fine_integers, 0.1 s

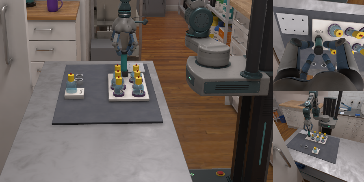R 446 -140 151, 1 0 -100, 65 76 1, 46, tips 0 -33 157, 33 0 157, 0 32 157, -33 0 157. Camera 539 1809 743, -7 -92 -38, -100 7 2
44597,-14023,15051,10887,29373,53,4650,0,-3304,15658,3277,0,15685,0,3246,15708,-3282,0,15722

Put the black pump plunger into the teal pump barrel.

44599,-14028,16193,10888,29373,53,4734,0,-3289,15759,3305,0,15781,0,3335,15709,-3359,0,15722
